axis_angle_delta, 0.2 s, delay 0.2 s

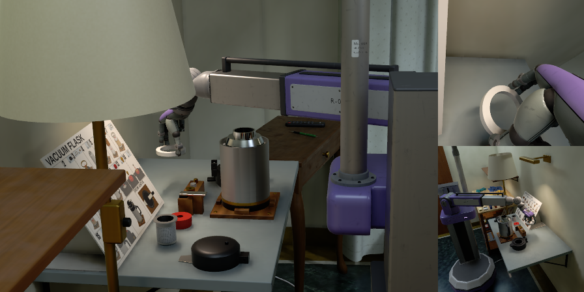R 454 682 146, 0 0 -100, 77 64 1, 78, tips 15 0 122, 24 92 122, 6 92 123, -8 29 64, -17 31 57. Base. Camera -1353 181 694, 94 19 -28, 18 -98 -4

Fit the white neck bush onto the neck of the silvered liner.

position: -0.3 -3.4 4.2; rotation: 0.00 0.00 1.00 17.3; gripper: 6.3; thumb: 0.1 1.2 0.1; index: -0.1 -0.7 0.1; middle: 0.0 -0.5 0.0; ring: 0.0 0.0 -0.2; little: 0.1 0.0 0.1
